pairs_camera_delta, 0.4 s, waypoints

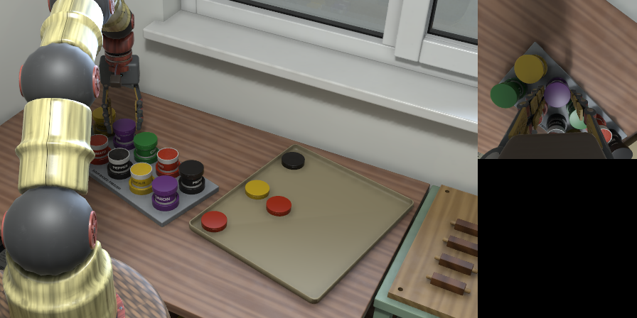R -288 -93 1823, -3 80 59, 100 -2 8, 57. Base. Camera 1117, 2 -80 -60

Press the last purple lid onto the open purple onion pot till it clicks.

position x=+0 y=+0 z=-1 rotation rx=-0.1 ry=+0.0 rz=+0.0 grip=+11 | base forward=+0 left=+0 turn_left=+0.0
